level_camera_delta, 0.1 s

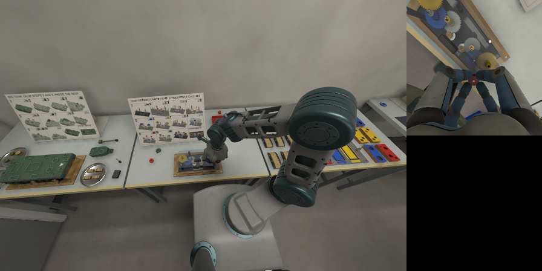R 58 658 304, 0 100 0, 99 0 15, 19, tips 0 -19 157, 18 0 157, 0 19 157, -21 0 157. Base. Camera 755, 0 82 58, 100 0 0

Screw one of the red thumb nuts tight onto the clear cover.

R501500500500509500485t500513494i482500490m500479489r522500489 B500500500
